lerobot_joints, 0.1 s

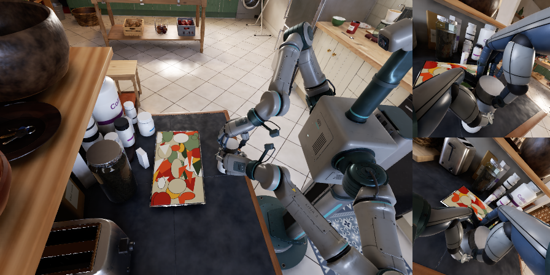R joints 145 16 63 111 -62 -70 103, 462 72 152, 1 1 -100, 99 12 1, 48, tips 9 14 122, 22 74 123, 5 80 123, -12 78 119, -28 72 108. L joints 70 82 110 139 -108 -36 105, 464 66 112, 7 -83 -55, -100 -9 0, 59, tips 14 -11 122, 24 -84 123, 7 -85 124, -8 -29 65, -17 -31 57. Torso joints 737. Camera 562 558 717, 0 -68 -73, -100 -6 6
{"right_j1.pos": 144.8, "right_j2.pos": 16.0, "right_j3.pos": 63.3, "right_j4.pos": 111.1, "right_j5.pos": -61.6, "right_j6.pos": -70.3, "right_j7.pos": 103.3, "right_grip.pos": 51, "right_thumb_x.pos": 9.1, "right_thumb_y.pos": 14.5, "right_thumb_z.pos": 122.1, "right_index_x.pos": 22.2, "right_index_y.pos": 73.8, "right_index_z.pos": 122.7, "right_middle_x.pos": 5.0, "right_middle_y.pos": 80.4, "right_middle_z.pos": 123.4, "right_ring_x.pos": -12.1, "right_ring_y.pos": 77.7, "right_ring_z.pos": 119.2, "right_little_x.pos": -27.9, "right_little_y.pos": 72.2, "right_little_z.pos": 107.6, "left_j1.pos": 69.5, "left_j2.pos": 81.9, "left_j3.pos": 109.7, "left_j4.pos": 139.5, "left_j5.pos": -108.0, "left_j6.pos": -36.1, "left_j7.pos": 105.5, "left_grip.pos": 63, "left_thumb_x.pos": 13.8, "left_thumb_y.pos": -10.7, "left_thumb_z.pos": 122.4, "left_index_x.pos": 24.2, "left_index_y.pos": -84.0, "left_index_z.pos": 123.3, "left_middle_x.pos": 7.4, "left_middle_y.pos": -85.3, "left_middle_z.pos": 123.5, "left_ring_x.pos": -8.0, "left_ring_y.pos": -28.7, "left_ring_z.pos": 64.5, "left_little_x.pos": -16.9, "left_little_y.pos": -31.1, "left_little_z.pos": 56.5, "t1.pos": 737.2}

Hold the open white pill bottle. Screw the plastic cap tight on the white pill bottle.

{"right_j1.pos": 143.7, "right_j2.pos": 17.9, "right_j3.pos": 64.1, "right_j4.pos": 111.8, "right_j5.pos": -62.9, "right_j6.pos": -68.8, "right_j7.pos": 99.4, "right_grip.pos": 36, "right_thumb_x.pos": 20.3, "right_thumb_y.pos": 44.1, "right_thumb_z.pos": 114.1, "right_index_x.pos": 20.4, "right_index_y.pos": 59.7, "right_index_z.pos": 120.4, "right_middle_x.pos": 4.6, "right_middle_y.pos": 65.8, "right_middle_z.pos": 120.2, "right_ring_x.pos": -12.0, "right_ring_y.pos": 71.5, "right_ring_z.pos": 118.2, "right_little_x.pos": -28.0, "right_little_y.pos": 72.2, "right_little_z.pos": 107.6, "left_j1.pos": 69.6, "left_j2.pos": 82.5, "left_j3.pos": 109.7, "left_j4.pos": 139.7, "left_j5.pos": -108.2, "left_j6.pos": -35.9, "left_j7.pos": 105.7, "left_grip.pos": 47, "left_thumb_x.pos": 15.8, "left_thumb_y.pos": -44.4, "left_thumb_z.pos": 113.5, "left_index_x.pos": 21.5, "left_index_y.pos": -64.7, "left_index_z.pos": 122.2, "left_middle_x.pos": 6.1, "left_middle_y.pos": -63.6, "left_middle_z.pos": 118.7, "left_ring_x.pos": -8.2, "left_ring_y.pos": -28.9, "left_ring_z.pos": 63.1, "left_little_x.pos": -16.3, "left_little_y.pos": -31.1, "left_little_z.pos": 57.3, "t1.pos": 737.1}
